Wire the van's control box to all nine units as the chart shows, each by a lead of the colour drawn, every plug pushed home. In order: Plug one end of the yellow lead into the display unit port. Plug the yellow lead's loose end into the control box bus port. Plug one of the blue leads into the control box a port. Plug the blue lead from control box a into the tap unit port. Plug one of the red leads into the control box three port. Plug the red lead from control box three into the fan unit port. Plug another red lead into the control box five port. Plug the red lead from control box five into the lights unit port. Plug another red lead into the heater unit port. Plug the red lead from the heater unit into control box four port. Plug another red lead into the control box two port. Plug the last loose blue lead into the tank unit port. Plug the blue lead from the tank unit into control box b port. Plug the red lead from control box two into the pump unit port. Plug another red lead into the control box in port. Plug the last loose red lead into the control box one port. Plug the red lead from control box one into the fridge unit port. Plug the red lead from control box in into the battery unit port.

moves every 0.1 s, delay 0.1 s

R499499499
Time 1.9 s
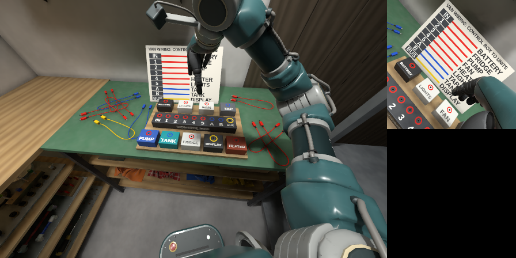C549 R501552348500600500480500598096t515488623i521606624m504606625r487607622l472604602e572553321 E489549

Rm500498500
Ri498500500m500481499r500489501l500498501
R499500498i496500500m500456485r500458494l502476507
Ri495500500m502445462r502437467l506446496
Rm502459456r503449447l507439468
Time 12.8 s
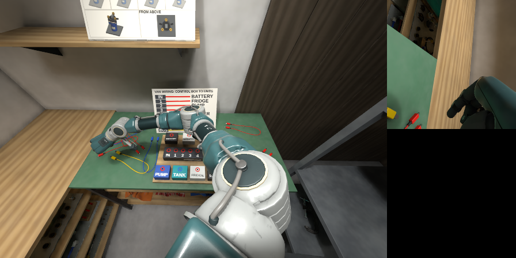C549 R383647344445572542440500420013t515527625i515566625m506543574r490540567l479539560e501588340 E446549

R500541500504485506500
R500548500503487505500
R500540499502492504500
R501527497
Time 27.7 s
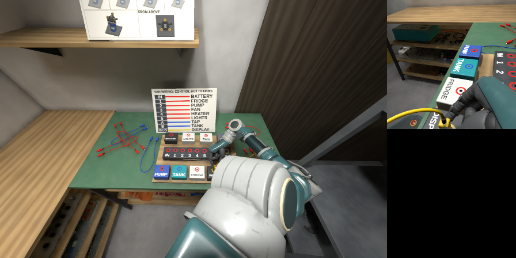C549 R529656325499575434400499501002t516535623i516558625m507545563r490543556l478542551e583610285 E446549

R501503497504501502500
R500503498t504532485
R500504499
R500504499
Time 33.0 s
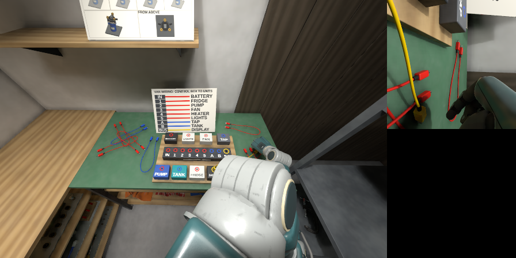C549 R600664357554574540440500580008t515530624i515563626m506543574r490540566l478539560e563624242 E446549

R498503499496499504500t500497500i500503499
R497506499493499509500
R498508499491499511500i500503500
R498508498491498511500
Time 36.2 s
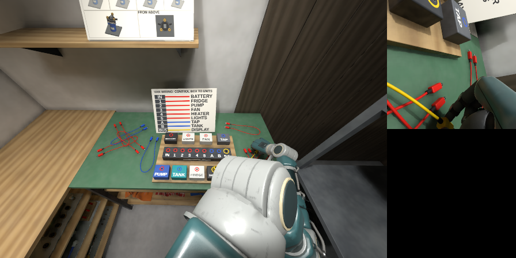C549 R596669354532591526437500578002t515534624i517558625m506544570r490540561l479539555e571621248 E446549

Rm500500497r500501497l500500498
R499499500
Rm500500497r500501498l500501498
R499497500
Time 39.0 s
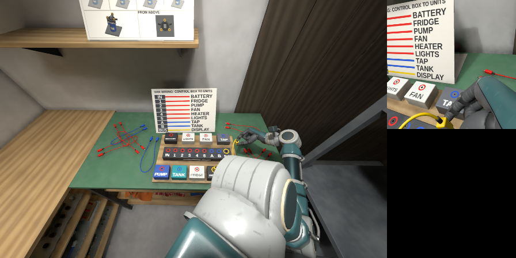C549 R560643352425566491494507600002t516534624i517558626m506545563r490543556l478541551e573621257 E446549

R480517497498512515500
R482523498499512513500
R488523498500508508500
R494519499500503503500
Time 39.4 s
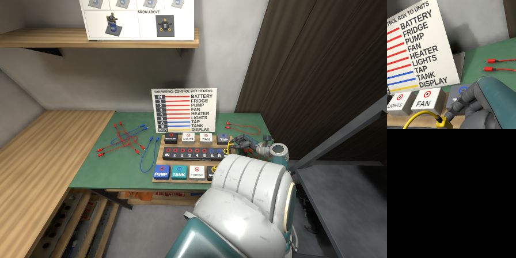C549 R552650352413549504510510599002t517535624i517558626m506545563r490543556l478541551e560629252 E446549

R498511500
hold
hold
hold
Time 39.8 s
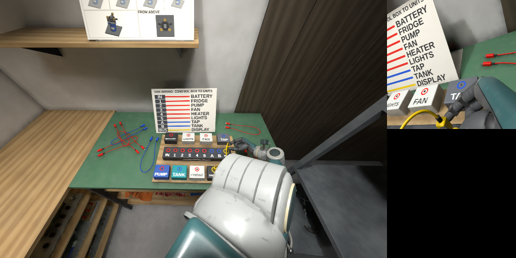C549 R552654352412548505511510599002t517535624i517558626m506545563r490543556l478541551e557630251 E446549

R499501497504498498500
R499503495507496498500
R499504496505497499500
R499503499
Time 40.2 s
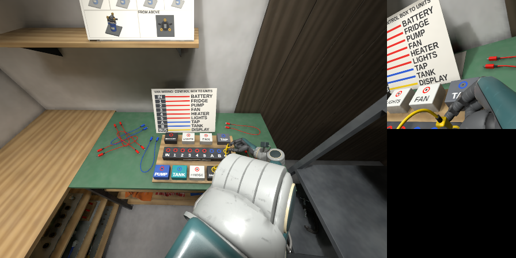C549 R552655351413549505508504600002t517535624i517558626m506545563r490543556l478541551e556630251 E446549

R499503500
R499504500
hold
hold
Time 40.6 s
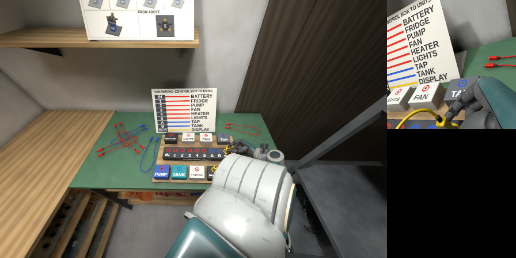C549 R552657351413549505507503600002t518535624i517558626m506545563r490543556l478541551e556630251 E446549

hold
R500500500500499499500
R500500500500498498500
R500501500
R499502499
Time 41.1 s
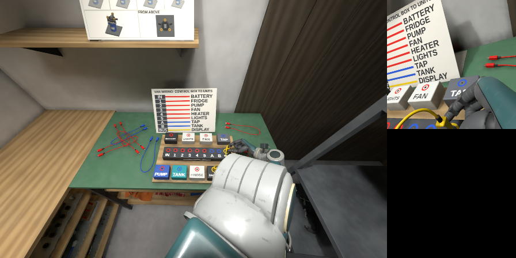C549 R552657351414550504506503600002t518535624i517558626m506545563r490543556l478541551e557630252 E446549

hold
R498502499
Rt501523491i503474488
hold
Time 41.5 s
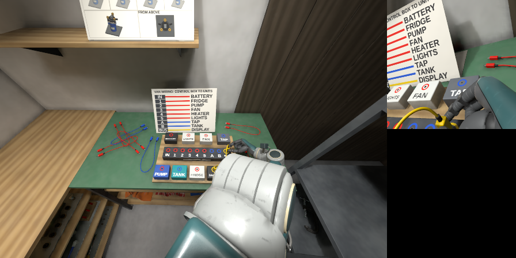C549 R552657351414550504506502600002t519535624i517558626m506545563r490543556l478541551e557630252 E446549

R499502499500499500500t501527489i504470485
R498501498503498498500t502531486i506467482
R497502498505497496500t502532485i506466481
R497503498504498497500
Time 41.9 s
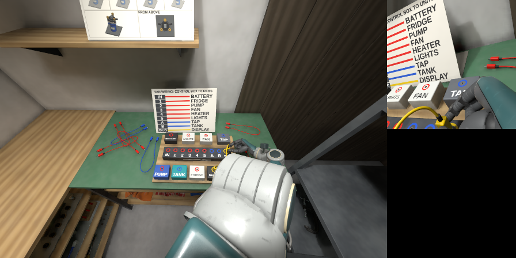C549 R552657351414551503504500600002t518535624i516558626m506545563r490543556l478541551e557630252 E446549

R498504498
R498505498
R498507498
R498508498
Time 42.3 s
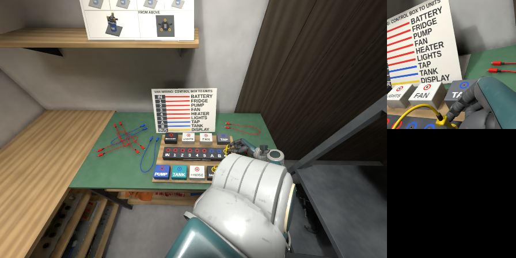C549 R552657351415553504503496600001t519535624i516558626m506545563r490543556l478541551e556630252 E446549

R498508498t499531485
R498509498
R497510498
R497511498t499532485
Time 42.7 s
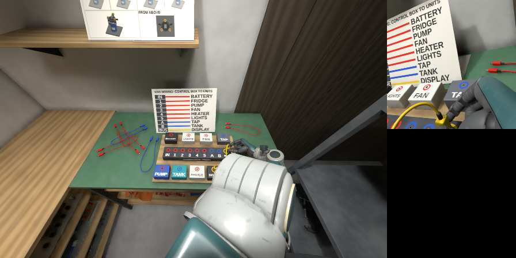C549 R552658351415553504502495600001t520536624i516558626m506545563r490543556l478541551e557631253 E446549

R497512497
R497512497
R496511496
hold
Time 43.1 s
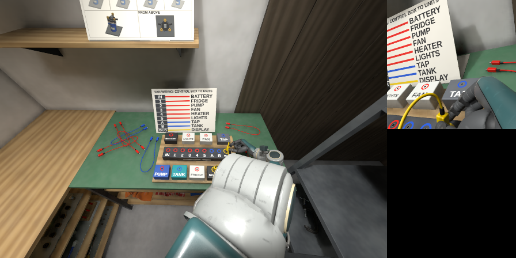C549 R553659352415552505503496600000t525540623i515560626m506545563r490543556l478541551e556631253 E446549

hold
Rt493522488
Rt493520489
R496505495t493518491i508461481
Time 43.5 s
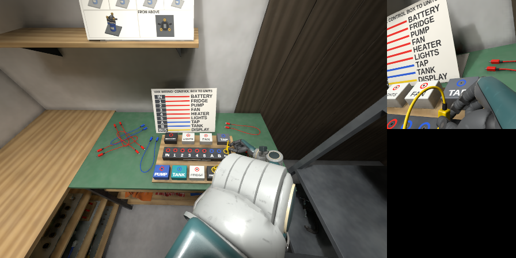C549 R552660351415553505503496600000t526545621i515564627m506545563r490543556l478541551e556631253 E446549

R496500495t492516493i507463483
R495494495498499500500t492515493i507464484
R495492495495501502500t492515493i506466485
R496492496493504504500t494518491
